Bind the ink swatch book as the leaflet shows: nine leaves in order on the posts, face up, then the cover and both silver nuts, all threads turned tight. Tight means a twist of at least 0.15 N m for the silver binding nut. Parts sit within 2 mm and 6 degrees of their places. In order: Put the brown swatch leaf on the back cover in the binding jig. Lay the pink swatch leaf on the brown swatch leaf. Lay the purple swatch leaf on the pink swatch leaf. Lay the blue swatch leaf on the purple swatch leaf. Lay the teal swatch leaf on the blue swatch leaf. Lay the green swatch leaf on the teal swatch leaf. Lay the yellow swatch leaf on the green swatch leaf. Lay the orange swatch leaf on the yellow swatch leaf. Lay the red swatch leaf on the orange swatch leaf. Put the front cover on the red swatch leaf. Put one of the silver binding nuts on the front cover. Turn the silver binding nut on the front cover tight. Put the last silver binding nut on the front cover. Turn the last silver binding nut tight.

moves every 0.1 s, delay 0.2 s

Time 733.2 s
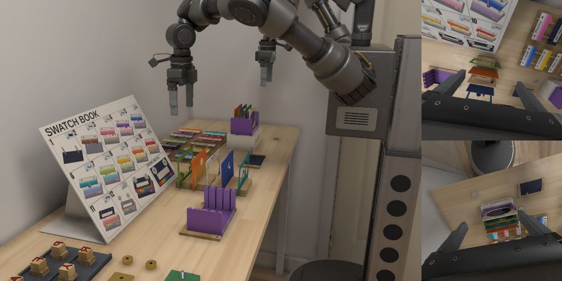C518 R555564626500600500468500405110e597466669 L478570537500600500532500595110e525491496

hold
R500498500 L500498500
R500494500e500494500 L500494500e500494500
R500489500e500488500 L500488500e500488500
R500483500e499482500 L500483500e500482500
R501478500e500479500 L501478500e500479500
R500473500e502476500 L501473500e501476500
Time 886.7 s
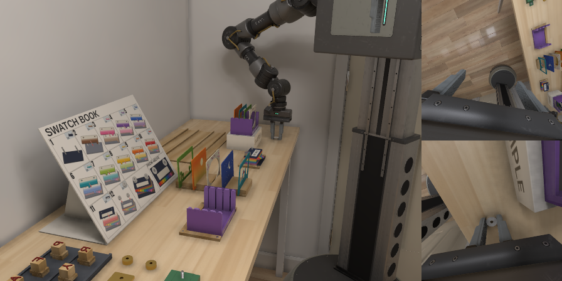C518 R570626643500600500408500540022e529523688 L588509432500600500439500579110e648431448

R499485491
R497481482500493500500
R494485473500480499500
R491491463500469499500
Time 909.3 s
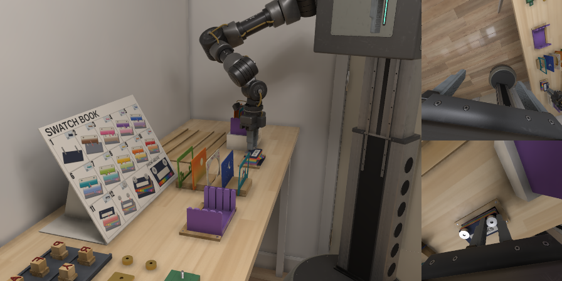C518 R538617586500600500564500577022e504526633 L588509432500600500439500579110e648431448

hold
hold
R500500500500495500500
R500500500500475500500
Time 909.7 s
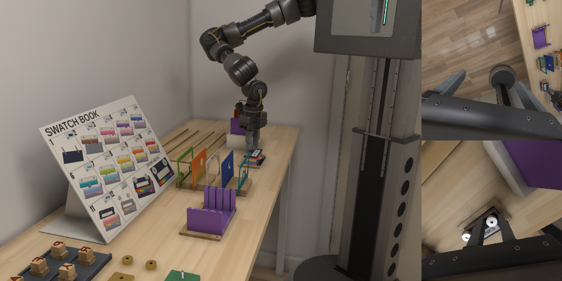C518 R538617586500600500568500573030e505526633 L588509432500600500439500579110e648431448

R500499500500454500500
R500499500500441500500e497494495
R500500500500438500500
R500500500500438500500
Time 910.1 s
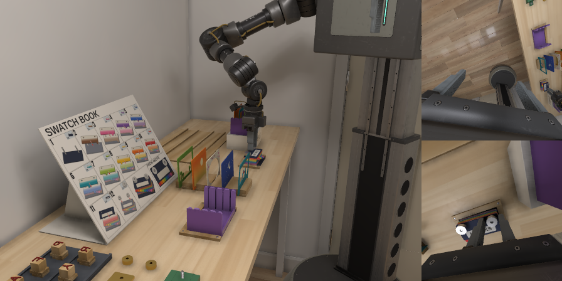C518 R538617586500600500532500595030e504526632 L588509432500600500439500579110e648431448

R500500500500438500500
R501500500500438500500e497495496
R501500500500438499500
R500500500500438499500
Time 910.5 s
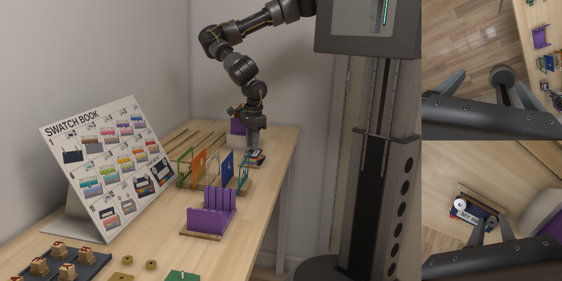C518 R538617586500600500447500585030e503524631 L588509432500600500439500579110e648431448

R500500500500438500500
R500500500500439500500e497494495
R500499500500439500500
R500499500500439500500
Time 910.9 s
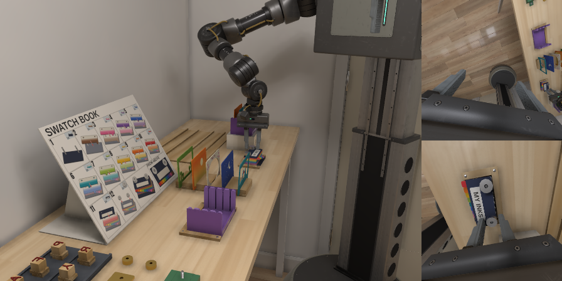C518 R538617586500600500401500514030e502522629 L588509432500600500439500579110e648431448

R501500500500437499500
R500500500500438499500e497493496
R499500500500439500500
R500500500499441500500
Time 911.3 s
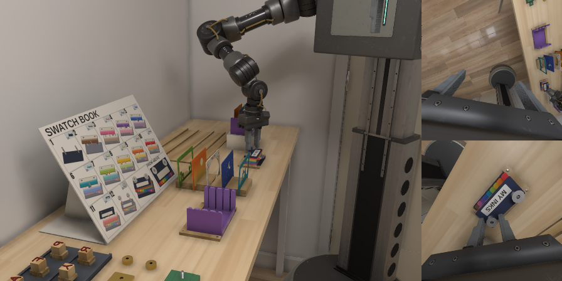C518 R538617586500600501426501433030e502520627 L588509432500600500439500579110e648431448

R500500500500447500495
R500500500500463500500
R500500500500481500500
R500500500500494499495
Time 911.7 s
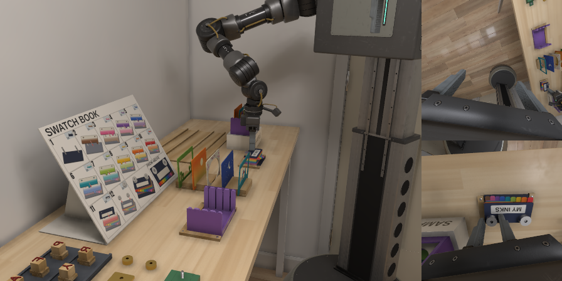C518 R538617586500600500494500400026e501518626 L588509432500600500439500579110e648431448

hold
R500499500500500500495
hold
R501500500500500500495
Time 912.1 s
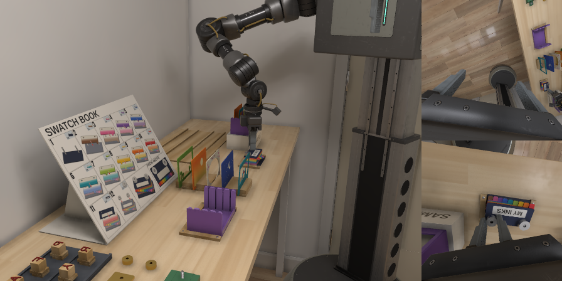C518 R538617586500600500504500400022e501517626 L588509432500600500439500579110e648431448

hold
hold
R500500500500508500500
R500500500500519500500
R500500500500536500500e500501501
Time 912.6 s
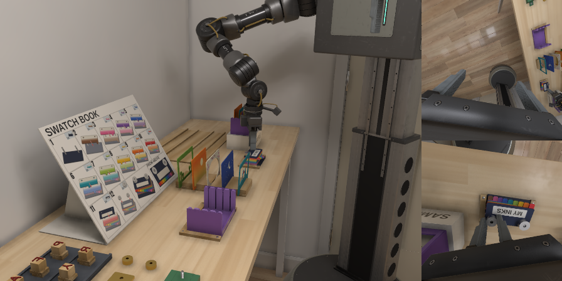C518 R538617586500600500504500400022e501517626 L588509432500600500439500579110e648431448

R500500500500550500500
R500500500500558500500
R500500500500560501500
R500500500500559501500
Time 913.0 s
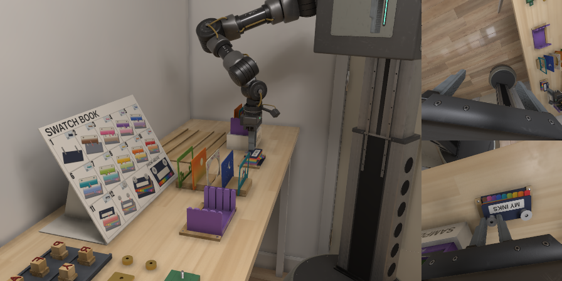C518 R538617586500600500460500408022e501518626 L588509432500600500439500579110e648431448

R500500500500559500500
R500500500500560500500e502503503
R500500500500560500500
R500500500500559500500
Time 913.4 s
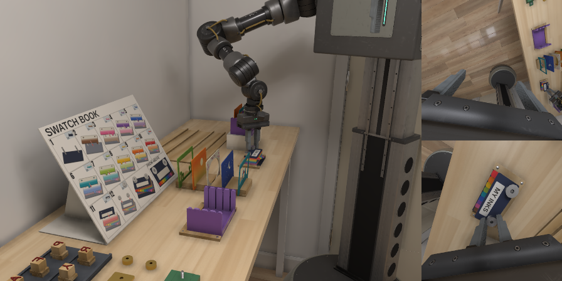C518 R538617586500600500405500469022e502521629 L588509432500600500439500579110e648431449

R500500500500560500500
R500500500500560500500
R500500500500560500500e502503501
R500500500501560500500
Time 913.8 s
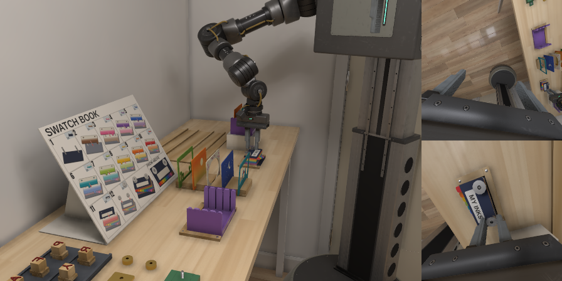C518 R538617586500600500408500540022e503523630 L588509432500600500439500579110e648431448

R500500500501559500500
R501500500500560500500
R500500500500559500500
R500500500500560500500e502503501
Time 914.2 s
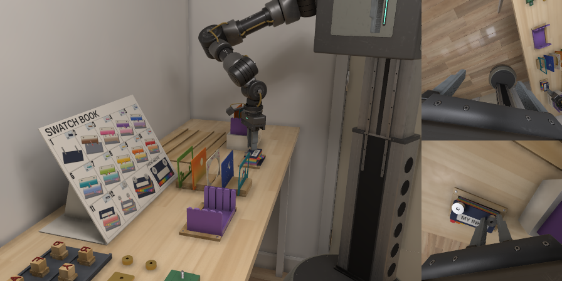C518 R538617586500600500479500598022e503524631 L588509432500600500439500579110e648431448

R500500500501556500500
R500500500501536500500
R500500500500515500510
R500500500500503500508
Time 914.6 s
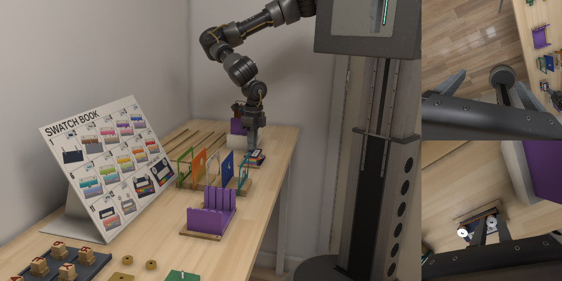C518 R538617586500600500558500582022e504526633 L588509432500600500439500579110e648431448

hold
hold
R500500500500496500500
R500500500500476500500
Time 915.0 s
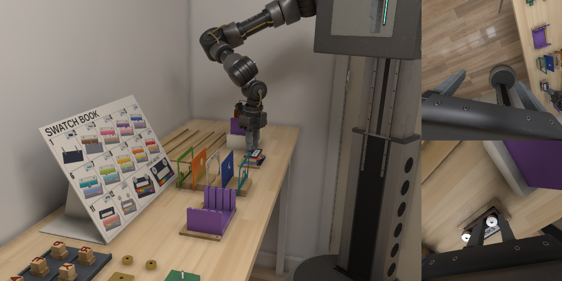C518 R538617586500600500568500573030e505526633 L588509432500600500439500579110e648431448

R500499500500453500500
R500499500500440500500
R500500500500438500500e497495496
R501500500500438500500
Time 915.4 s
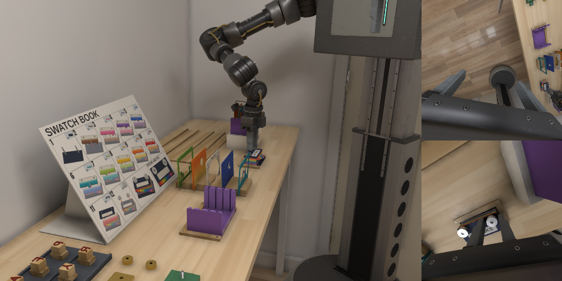C518 R538617586500600500541500591030e504526632 L588509432500600500439500579110e648431448

R501500500500438500500
R500500500500439500500e497494497
R500500500500438499500
R500500500500438499500
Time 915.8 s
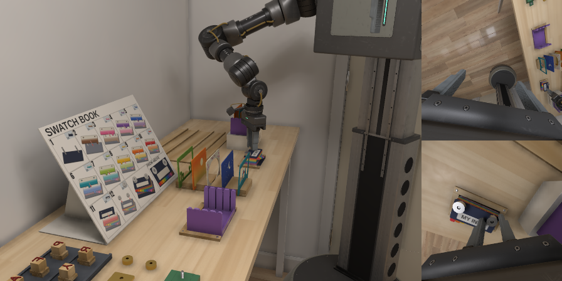C518 R538617586500600500457500590030e503524631 L588509432500600500439500579110e648431448

R500500500500438500500
R500500500499438500500e497494497
R500499500500439499500
R500499500500439499500
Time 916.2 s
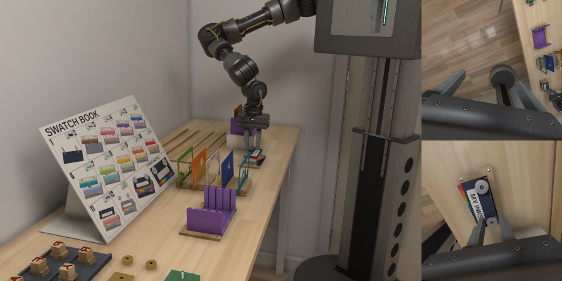C518 R538617586500600500403500525030e503522629 L588509432500600500439500579110e648431448

R500500500500438500500
R500500501500438500500
R500500500500438500500e497493495
R500500500500441499500
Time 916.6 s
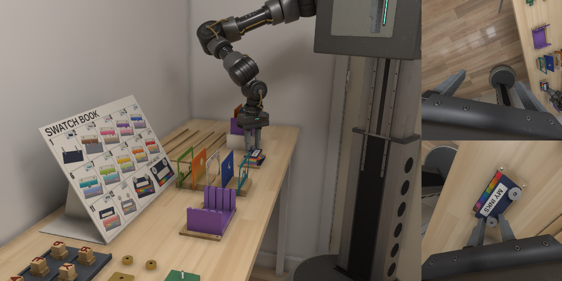C518 R538617586500600500418500442030e501520628 L588509432500600500439500579110e648431448

R500500500500447500495
R500500500500464500500
R501500500500481500500
R500500500500493500495
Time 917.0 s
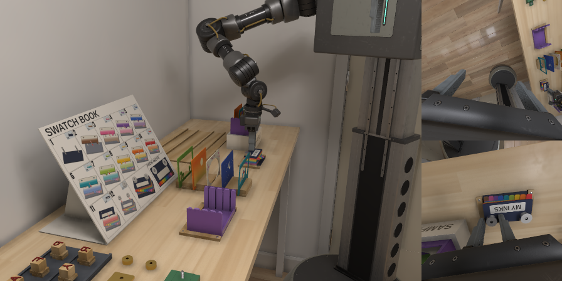C518 R538617586500600500487500401030e501518626 L588509432500600500439500579110e648431448

hold
R500500500500500500495
hold
R500500500500500500495
